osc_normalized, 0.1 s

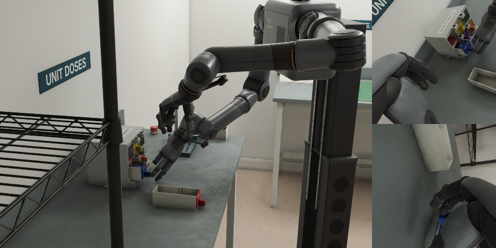R 529 -46 45, 55 -24 -80, 41 91 1, 71, tips 17 3 124, 28 90 125, 6 90 125, -13 41 67. L 522 290 311, 1 1 -100, -58 81 1, 72, tips 17 -2 124, 28 -91 125, 6 -91 124, -13 -40 66. Base. Camera 764 1594 771, -19 -93 -31, -98 20 0

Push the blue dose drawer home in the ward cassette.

[0.005, -0.003, 0.000, -0.008, -0.017, 0.000, -0.48, 0.000, 0.000, 0.000, 0.000, 0.000, 0.000, 0.000, 0.000, 0.000, 0.000, 0.000, 0.000, 0.000, 0.000, 0.000, 0.000, 0.000, 0.000, -0.51, 0.000, 0.000, 0.000, 0.000, 0.000, 0.000, 0.000, 0.000, 0.000, 0.000, 0.000, 0.000, 0.000, 0.000, 0.000]
